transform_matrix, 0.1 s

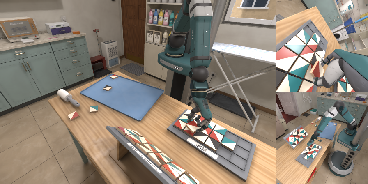R 397 436 67, 30 -16 -94, 17 98 -12, 28, tips 15 17 124, 15 75 125, 7 45 63. Base. Camera 853 616 554, -48 -66 -58, -80 60 -1
matrix: -0.937 0.172 0.303 0.397 0.126 0.978 -0.164 0.436 -0.324 -0.115 -0.939 0.067; gripper: 0.028; thumb: 0.015 0.017 0.124; index: 0.015 0.075 0.125; middle: 0.007 0.045 0.063
base: 0.000 0.000 0.000

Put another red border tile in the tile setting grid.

matrix: -0.946 0.069 0.318 0.355 0.024 0.989 -0.143 0.477 -0.324 -0.128 -0.937 0.067; gripper: 0.013; thumb: 0.016 0.031 0.122; index: 0.017 0.062 0.123; middle: 0.007 0.044 0.063
